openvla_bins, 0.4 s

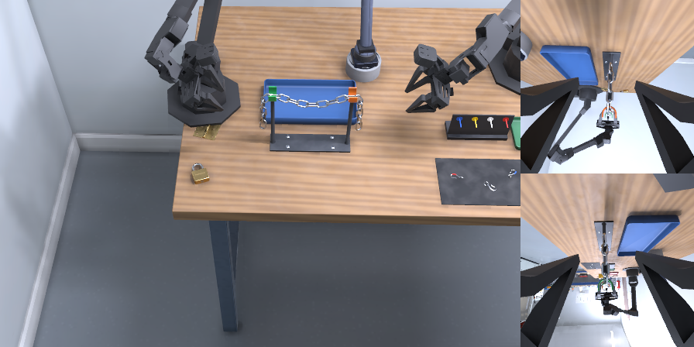R -101 -191 1837, 72 42 55, -1 -79 62, 66. L 373 -187 1817, -66 41 63, -9 79 -60, 66. Camera 2355, -2 -61 -79

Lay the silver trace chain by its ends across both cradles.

done
